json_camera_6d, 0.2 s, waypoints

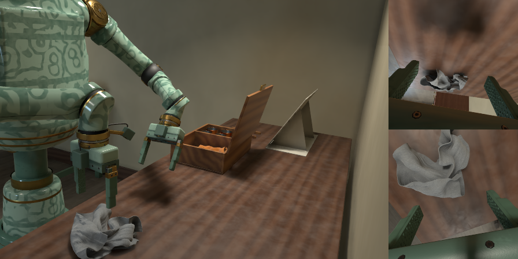R -224 148 757, -5 97 25, 80 19 -57, 97. L -117 105 1040, -27 92 -28, 90 14 -41, 100. Base. Camera 516, 7 -96 -28
{"right": {"position": [-0.224, 0.148, 0.757], "rotation": [0.600, -0.178, 0.780, 0.799, 0.189, -0.571], "gripper": 0.097}, "left": {"position": [-0.117, 0.105, 1.040], "rotation": [0.341, 0.365, 0.866, 0.901, 0.135, -0.412], "gripper": 0.100}, "base": [0.000, 0.000, 0.000]}

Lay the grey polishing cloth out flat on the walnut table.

{"right": {"position": [-0.224, 0.139, 0.751], "rotation": [0.506, -0.207, 0.837, 0.861, 0.187, -0.474], "gripper": 0.101}, "left": {"position": [-0.117, 0.105, 1.040], "rotation": [0.341, 0.365, 0.866, 0.901, 0.135, -0.412], "gripper": 0.100}, "base": [0.000, 0.000, 0.000]}
